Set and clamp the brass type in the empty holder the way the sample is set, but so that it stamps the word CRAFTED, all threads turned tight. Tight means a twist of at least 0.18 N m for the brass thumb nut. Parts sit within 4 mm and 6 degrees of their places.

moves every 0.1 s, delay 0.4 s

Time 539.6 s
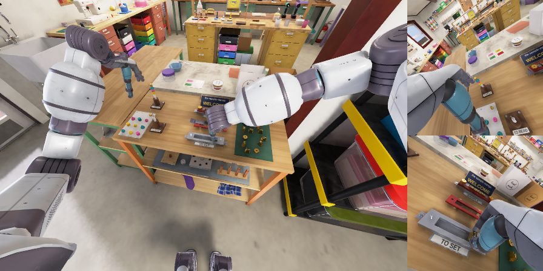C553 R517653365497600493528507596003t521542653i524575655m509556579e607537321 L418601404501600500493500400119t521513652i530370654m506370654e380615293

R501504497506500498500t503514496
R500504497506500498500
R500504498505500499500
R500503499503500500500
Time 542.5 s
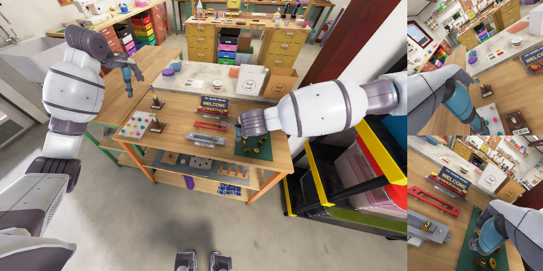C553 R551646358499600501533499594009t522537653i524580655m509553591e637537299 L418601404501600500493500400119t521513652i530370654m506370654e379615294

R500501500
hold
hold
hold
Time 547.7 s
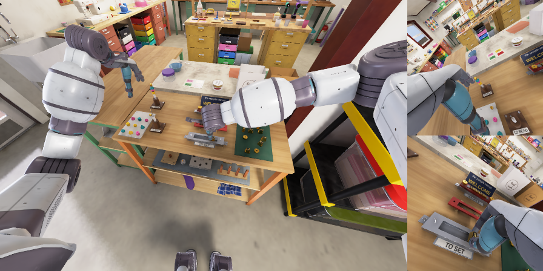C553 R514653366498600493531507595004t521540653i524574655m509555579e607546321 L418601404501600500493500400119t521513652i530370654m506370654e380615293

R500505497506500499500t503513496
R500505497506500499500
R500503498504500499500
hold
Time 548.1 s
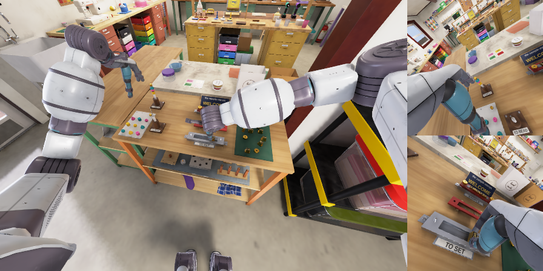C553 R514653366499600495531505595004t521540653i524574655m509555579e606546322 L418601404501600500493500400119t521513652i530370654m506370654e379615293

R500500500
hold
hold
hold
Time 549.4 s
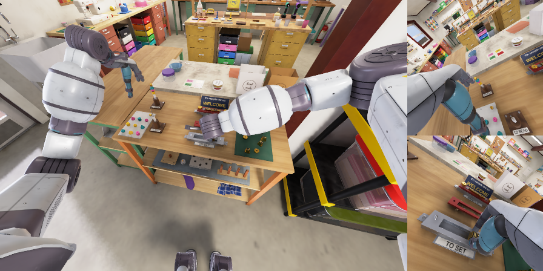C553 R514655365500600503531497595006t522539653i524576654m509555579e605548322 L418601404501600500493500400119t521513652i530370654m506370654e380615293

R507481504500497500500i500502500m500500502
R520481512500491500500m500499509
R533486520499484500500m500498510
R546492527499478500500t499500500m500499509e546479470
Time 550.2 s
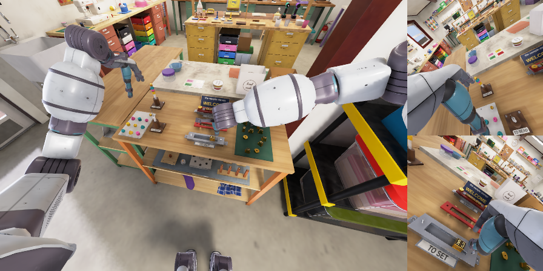C553 R527646372501600502509498600009t522537653i524579655m509553589e620537313 L418601404501600500493500400119t521513652i530370654m506370654e380615293

R550500531499475501500e507471489
R540500525499481501500
R528500519500487500500e490476504
R522502513500490500500e492486504
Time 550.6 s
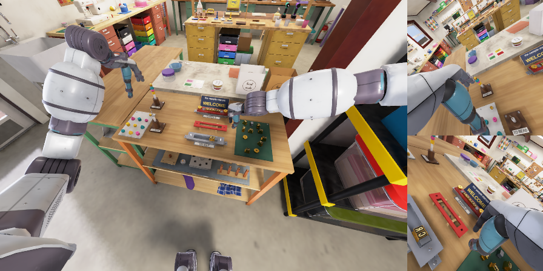C553 R549646385501600501471500596010t521537653i523580655m509554592e635533300 L418601404501600500493500400119t521513652i530370654m506370654e379615294

R520503512500491500500e498497501
R516507510500493500500e509520496
R511508507500495500500e518535490
R507506503500497500500e514525491
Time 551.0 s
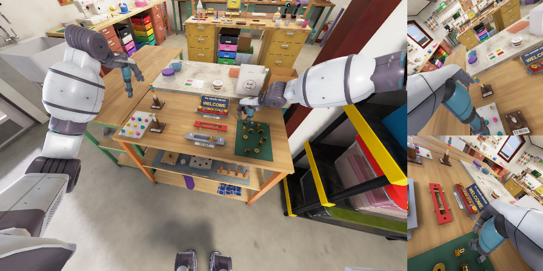C553 R562646393500600500452500588010t521537653i523580655m509554593e634524300 L418601404501600500493500400119t521513652i530370654m506370654e380615293

R503501501e505510497
hold
hold
hold
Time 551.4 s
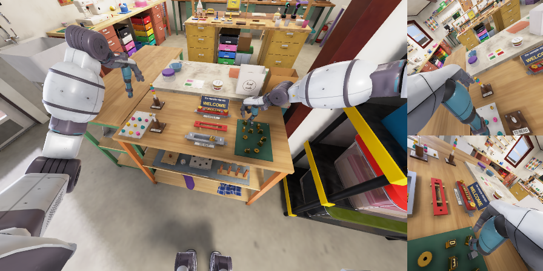C553 R568649397500600500444500583010t521537653i523580655m509554593e637531299 L418601404501600500493500400119t521513652i530370654m506370654e379615293

R500504500
R500509500e501510500
R499512499e502515500
R499512499e503515499
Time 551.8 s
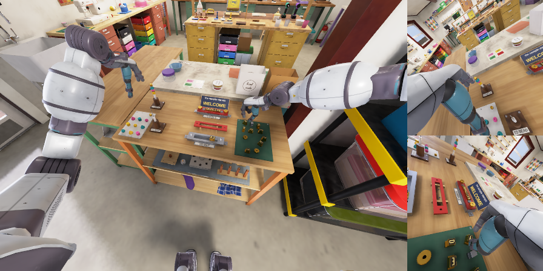C553 R569649397500600500443500582010t521537653i523580655m509554593e638533298 L418601404501600500493500400119t521513652i530370654m506370654e380615294

R499510500e502515500
R500507500e502512499
R501503501500500500500e501506499
hold
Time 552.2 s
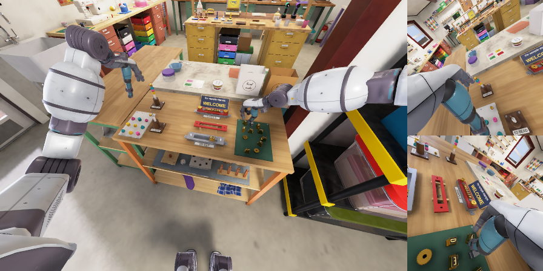C553 R568653397500600500443500582010t521537653i523580655m509554593e639538298 L418601404501600500493500400119t521513652i530370654m506370654e379615293

hold
hold
R500500500i500499500e502504498
R500501500t500504500i500495500e503507497
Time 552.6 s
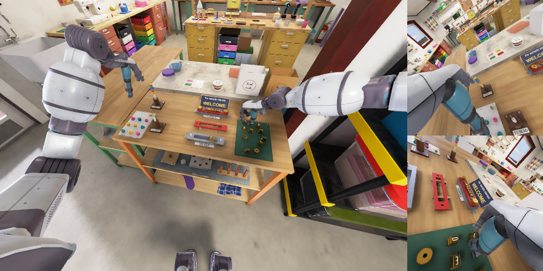C553 R568655397500600500443500582010t521537653i523580655m509554593e639541298 L418601404501600500493500400119t521513652i530370654m506370654e379615294

Re503509497
R500502499i500495500
R500501500t500501500i500498499e502505498
R500498500t501506499i501493498m500500498
R500490500t501511497i502489496m500499496
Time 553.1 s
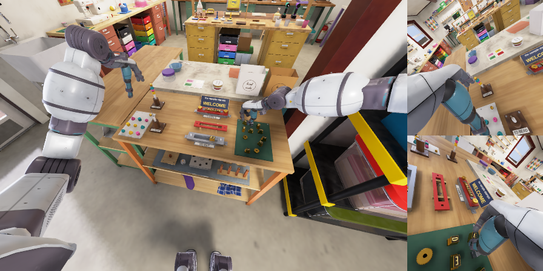C553 R568656397500600500443500582007t521538653i523577655m509554593e640544297 L418601404501600500493500400119t521513652i530370654m506370654e380615294

R498480500t501513496i502487496
R490474495500504500500t501514496i502487496m500500496
R480474489499509499500m500500496
R469483483498514499500m500500496e500500500
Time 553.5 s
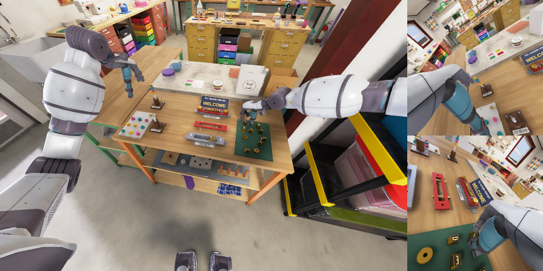C553 R568655397500600500443500582005t521539653i524575655m509555592e641544296 L418602404501600500493500400119t521513652i530370654m506370654e380615293

R461492481499517499500t502513496i502487496m500500496e500520501
R458499478499519499500e494523508
R453498477499521499500m500500496
R449499474498523499500
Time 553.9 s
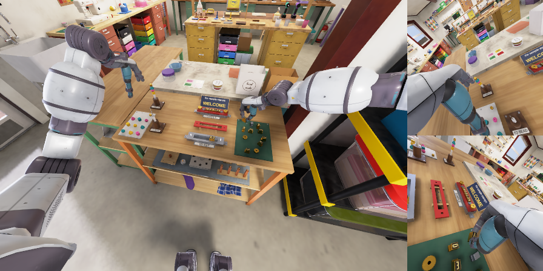C553 R563645394501600499451501587003t521540653i524574655m509554586e642540295 L418601404501600500493500400119t521513652i530370654m506370654e379615294

R447498473498524499500m500501497
R447500473498523499500
R447501473498523499500e457510533
R452503474498521500500e455510531
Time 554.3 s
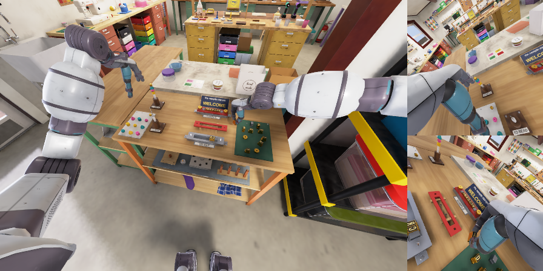C553 R543644384501600497478504597003t521541653i524575655m509554582e636548300 L418601404501600500493500400119t521513652i530370654m506370654e379614293

R459504478498518500500
R470510483498513499500
R481510490499508499500
R491508495499504500500
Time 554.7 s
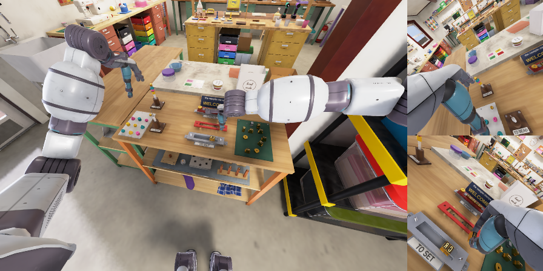C553 R522644373499600494512506599004t521541653i524575655m509555580e620553313 L418601404501600500493500400119t521513652i530370654m506370654e380614294

R497504498
hold
R500500500500500500500
hold
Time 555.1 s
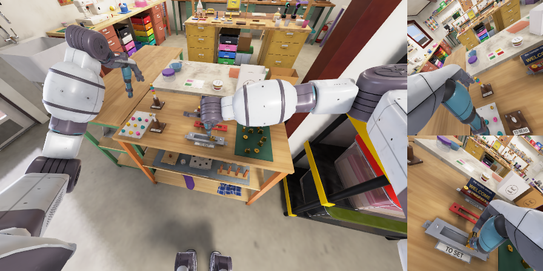C553 R510647367499600493529508595004t521541653i524575655m509555580e610558319 L418601404501600500493500400119t521513652i530370654m506370654e380615293

R500501500500501500500
R500504499501502500500
R500505499501503501500
R501506499
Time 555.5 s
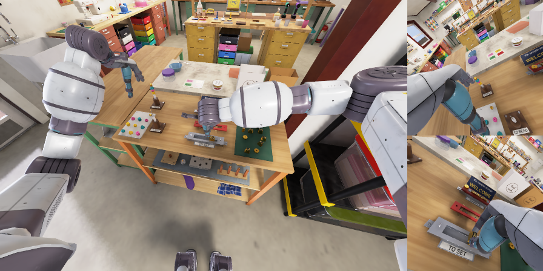C553 R510648367498600492530508595004t521541653i524575655m509555580e610558319 L418601404501600500493500400119t521513652i530370654m506370654e379615294

R501506500
R500506499500501500500
R500505500
R500504500
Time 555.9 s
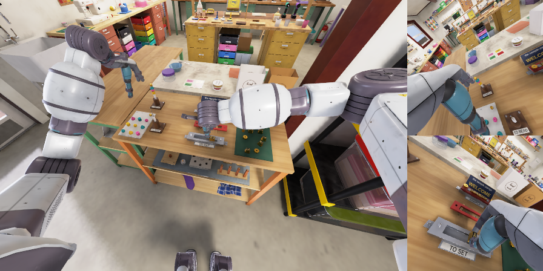C553 R510649367497600493533507594004t521541653i524575655m509555580e610559319 L418601404501600500493500400119t521513652i530370654m506370654e380615293

R500503500
R500502500
R500502501
hold
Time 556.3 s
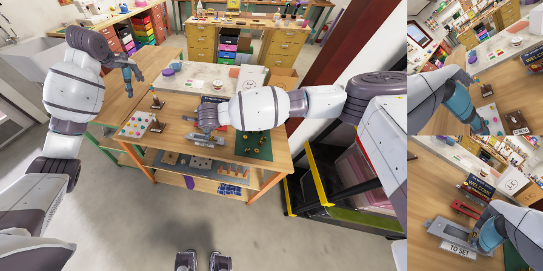C553 R510652367497600493534507594004t521541653i524575655m509555580e609561319 L418601404501600500493500400119t521513652i530370654m506370654e380615293

R500501500501500500500
R500502499502500500500
R501504498504500499500
R501505497506500499500
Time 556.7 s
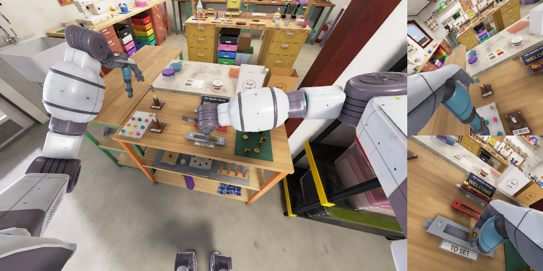C553 R510653367497600493534507594004t521541653i524575655m509555580e609561319 L418601404501600500493500400119t521513652i530370654m506370654e380615294

R500504497506500499500
R500504498505500499500
R500503498503500499500
R500501499
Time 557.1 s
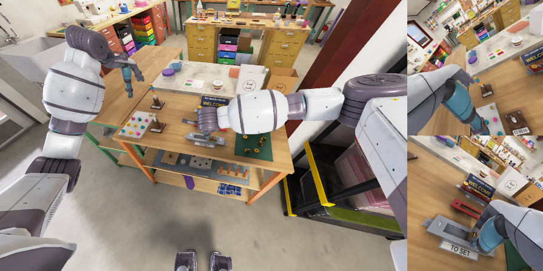C553 R510654366498600497534503594004t521541653i524575655m509555580e609562319 L418601404501600500493500400119t521513652i530370654m506370654e380615294

hold
hold
R500501500t502510497i502489497m500501499
Rt501504499i501496499m500500499
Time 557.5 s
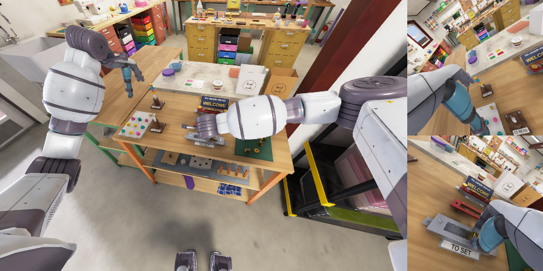C553 R510656366499600504533497594004t521541653i524575655m509555580e608564319 L418601404501600500493500400119t521513652i530370654m506370654e380615293

Rt500499500i500501500m500499500
R500500500m500499501
Rt500499500
R501499500t500499500i500500499
R501496500t500498500i500501500
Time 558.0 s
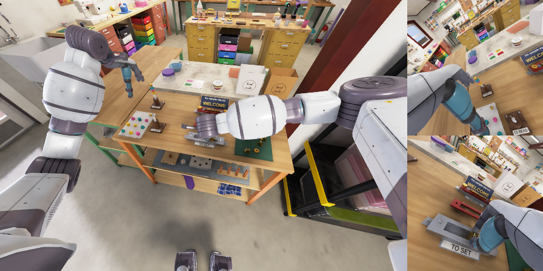C553 R510656366499600504534497594005t521540653i524576655m509555579e608564320 L418601404501600500493500400119t521513652i530370654m506370654e380615294

R500493500
R502486499500502500500
R506482498500506500500i499501500m500499503
R518482493500516500500m500499508
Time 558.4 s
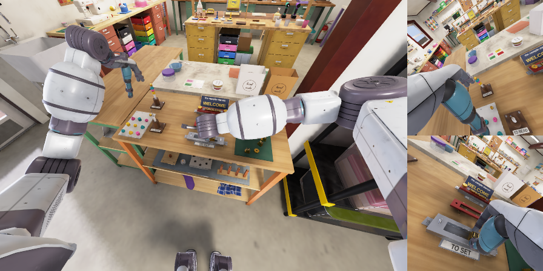C553 R510655366499600503534497594007t521539653i524577655m509555580e608564319 L418601404501600500493500400119t521513652i530370654m506370654e380615293

R531486488499527500500m500500508
R542492484499537500500t500499501i500501500m500500504e506500497
R548497481498543499500m500500503e502483501
R550499480498545499500m500500503e500468504
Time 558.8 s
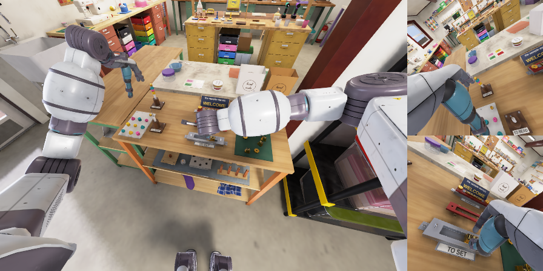C553 R512649365499600504540497592008t521538653i523578655m509554582e609561319 L418601404501600500493500400119t521513652i530370654m506370654e380615294

R550498481498545499500e500459503
R551501480498546499500m499500503e504464499
R550499481498545499500m499500503e509469494
R545501483498540499500e514484491
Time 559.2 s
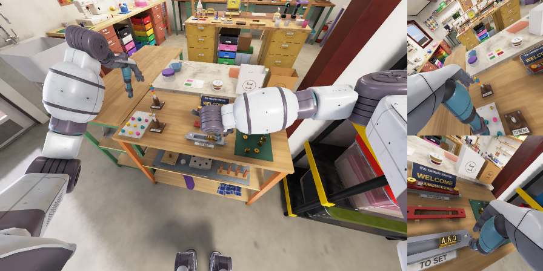C553 R533646356499600503587499550010t521537653i523579655m509554589e613555318 L418601404501600500493500400119t521513652i530370654m506370654e379614294

R537503486498532499500m500501501
R526507490498523500500
R516508494499515500500
R507506497499507499500
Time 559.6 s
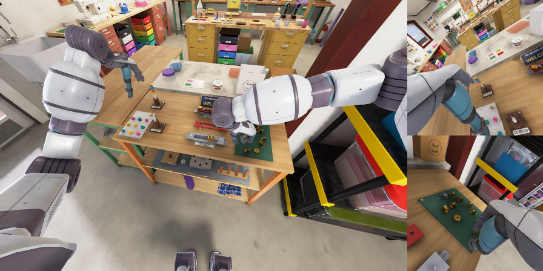C553 R551646349500600502600500495010t521537654i523580655m508554592e616545316 L418601404501600500493500400119t521513652i530370654m506370654e380615294

R502503499
hold
R500500500
R500501500
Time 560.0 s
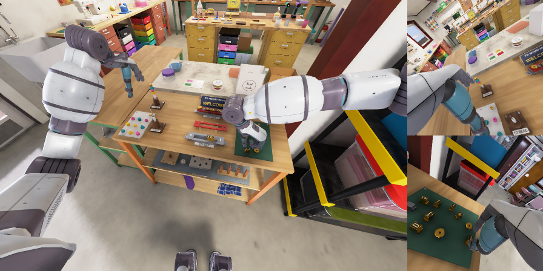C553 R561649345500600501594500466010t521537654i523580655m508554593e623546311 L418601404501600500493500400119t521513652i530370654m506370654e379615293

R499505499500501500500
R499509499500502500500
R499512499500502500500
R500512500
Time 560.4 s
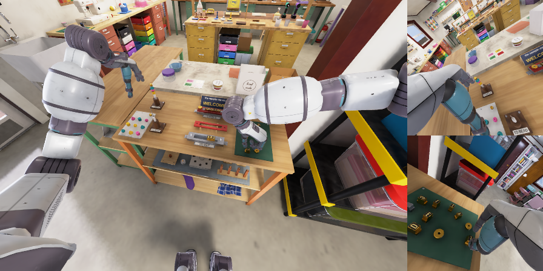C553 R561649345501600500594499465010t521537654i523580655m508554593e623546312 L418601404501600500493500400119t521513652i530370654m506370654e380615293

R500511500
R500508500
R500505499
hold
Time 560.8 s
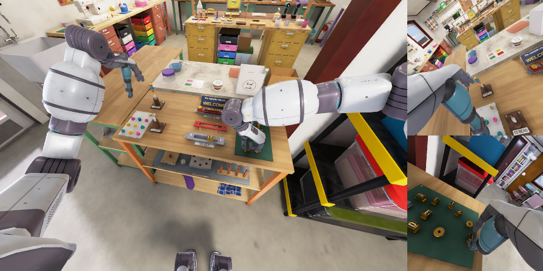C553 R561653344501600500593499463010t521537654i523580655m508555593e623548312 L418601404501600500493500400119t521513652i530370654m506370654e380615293

hold
hold
Rt500505500i500496500
R500501500t500506500i500495500
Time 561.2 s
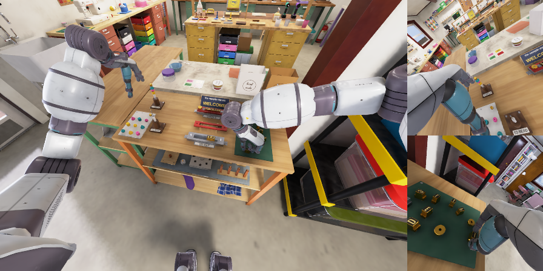C553 R561656344501600500593499463010t521537654i523580655m508555593e622551312 L418601404501600500493500400119t521513652i530370654m506370654e379615293

Rt500506500i500494500
R500501500t500502499i500498499
Rt501506498i501494498m500500499
R500498500t502512496i502489496m500499496
R500488500t501515496i502486496
R498478501500498501500m500500496
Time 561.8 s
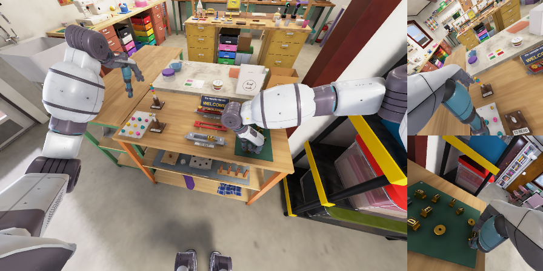C553 R561656344501600500593499463005t521540654i523576656m508555593e622551312 L418601404501600500493500400119t521513652i530370654m506370654e380615294

R487473506500489501500i502486496m500500496e495480504
R473474511500477501500t502514496m500500496e484477511
R457482517500463501500m500500496e474480517
R447492522500453502500e469484518
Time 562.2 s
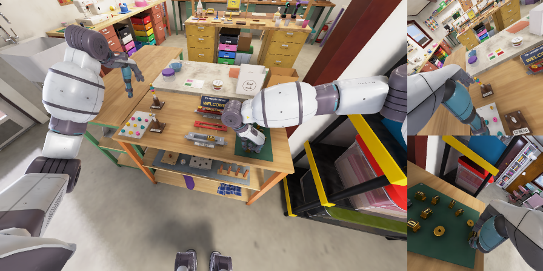C553 R560651344500600500593500464003t521542653i524576655m508554589e623548311 L418601404501600500493500400119t521513652i530370654m506370654e379614293

R442499524499449503500m500500496e469486517
R442500525499449503500e473486513
R443501524499449503500m500500496e478488510
R444500524500449504500e482488507
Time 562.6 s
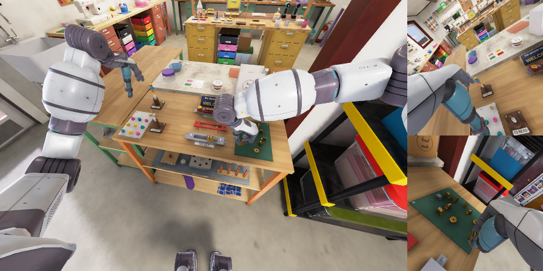C553 R544644351498600499599502513003t521542653i524575655m508554584e613540318 L418601404501600500493500400119t521513652i530370654m506370654e380615293

R451503520499455503500m500501498
R460504517499464503500
R472507513500475503500
R483510508500484502500
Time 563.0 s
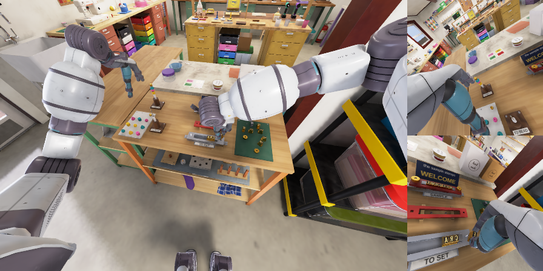C553 R523644361498600495570505571003t521542653i524575655m509554580e604536322 L418601404501600500493500400119t521513652i530370654m506370654e379614294

R492508503
R498503501501498502500
hold
hold
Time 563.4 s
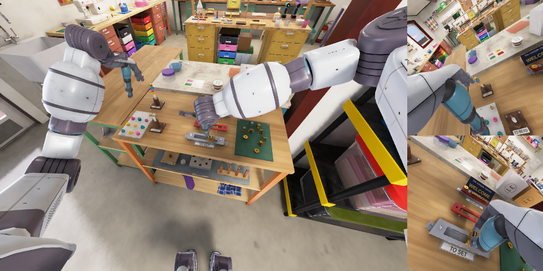C553 R508646367499600492529508595003t521542653i524575655m509555579e599533325 L418601404501600500493500400119t521513652i530370654m506370654e380614293

hold
R500503500500502500500
R500505499500503501500
R500506498501503501500
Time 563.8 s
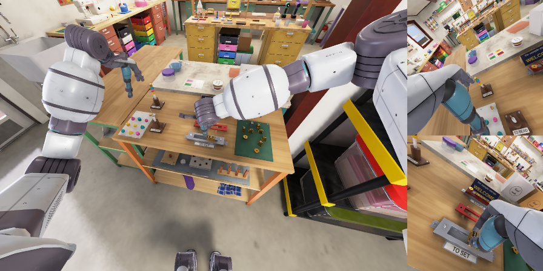C553 R506648367498600492525508596003t521542653i524575655m509555579e598535325 L418601404501600500493500400119t521513652i530370654m506370654e379614294

R500505499
R500505499
R500505500
R500505500
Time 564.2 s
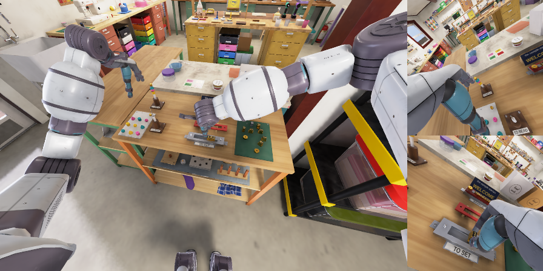C553 R506649367497600493528507596003t521542653i524575655m509555579e599537325 L418601404501600500493500400119t521513652i530370654m506370654e380614293

R500504500
R500503500t503514496
R500502500
R500501501
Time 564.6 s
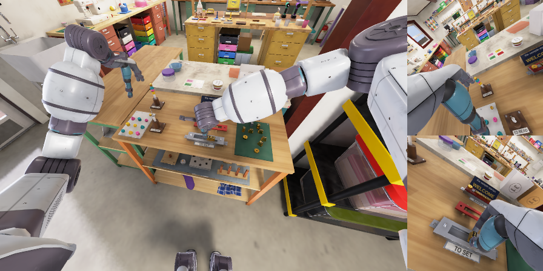C553 R506651367497600493529507596003t521542653i524575655m509555579e598538325 L418601404501600500493500400119t521513652i530370654m506370654e379614294

R500501501
R500502500501500500500
R500503499503500499500
R500504498505500499500
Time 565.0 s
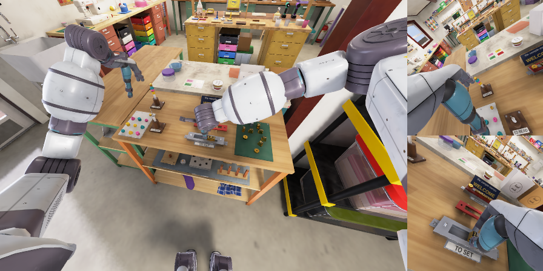C553 R506653367497600493529507596003t521542653i524575655m509555579e598539325 L418601404501600500493500400119t521513652i530370654m506370654e379614293

R500504497506500499500
R500505497506500499500
R500504498504500499500
hold
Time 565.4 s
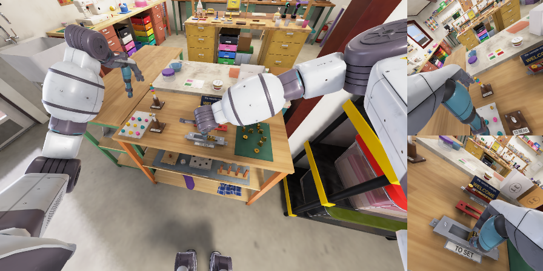C553 R506654367498600497529503596003t521542653i524575655m509555579e597540326 L418601404501600500493500400119t521513652i530370654m506370654e380614294

hold
hold
hold
hold
